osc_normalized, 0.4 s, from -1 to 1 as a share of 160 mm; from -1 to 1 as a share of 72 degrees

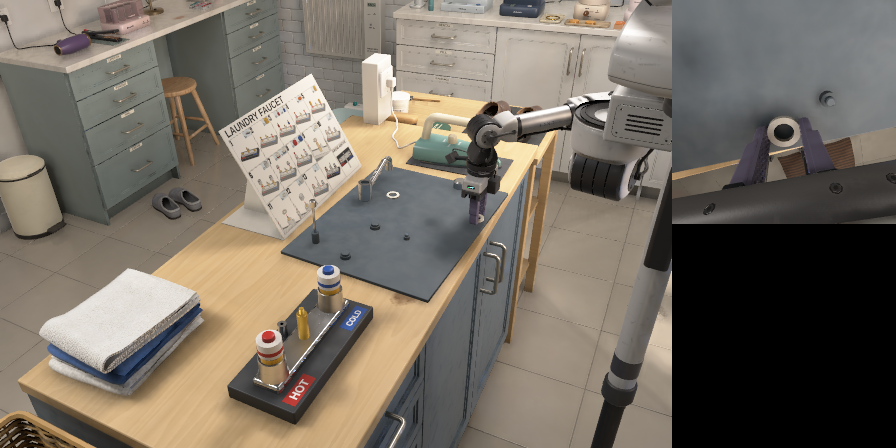R 522 -153 21, 0 0 -100, -2 -100 0, 33. Base. Camera 106 1108 838, 46 -70 -54, -85 -52 -5

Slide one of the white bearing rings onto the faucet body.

[0.010, 0.050, 0.150, 0.000, 0.000, 0.000, 1.00, 0.000, 0.000, 0.000]
